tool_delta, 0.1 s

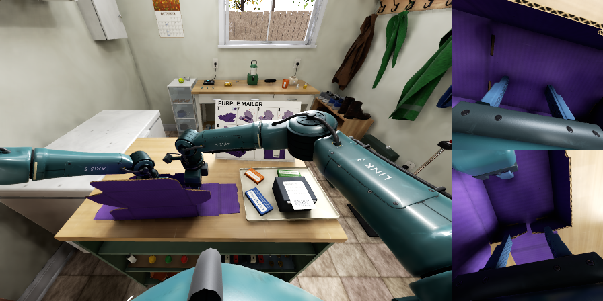R -106 457 355, 0 100 4, -6 -4 100, 62. L -259 524 335, 0 100 0, 100 0 6, 70. Base. Camera 539, 0 62 78, 100 0 0

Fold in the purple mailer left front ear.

R500501510503500500487 L499498507499499500501 B500500500
